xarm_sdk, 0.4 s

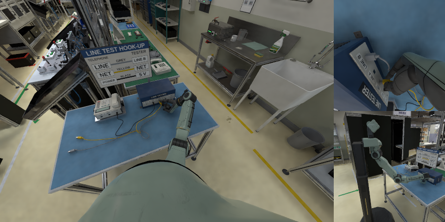R 736 -103 51, 59 81 -10, -16 0 -99, 1, tips 18 41 149, 22 67 151, 8 54 76, -13 51 68. Base. Head -12 50. Camera 105 -15 716, 63 -13 -77, -20 -98 0
arm.set_servo_cartesian([736.0, -102.7, 51.2, -95.5, 7.7, -36.8])
arm.set_gripper_position(4)
arm.move_thumb(18.4, 40.8, 148.5)
arm.move_index(22.5, 66.8, 150.8)
arm.move_middle(8.1, 54.1, 76.0)
arm.move_ring(-13.4, 51.5, 67.9)
base.move(0.0, 0.0, 0.0)
head.move(-11.5, 50.3)

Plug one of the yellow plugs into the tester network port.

arm.set_servo_cartesian([741.4, -101.4, 51.5, -95.5, 7.7, -36.8])
arm.set_gripper_position(0)
arm.move_thumb(20.6, 57.0, 143.7)
arm.move_index(24.6, 50.7, 144.8)
arm.move_middle(8.1, 53.3, 76.5)
arm.move_ring(-13.4, 51.6, 68.0)
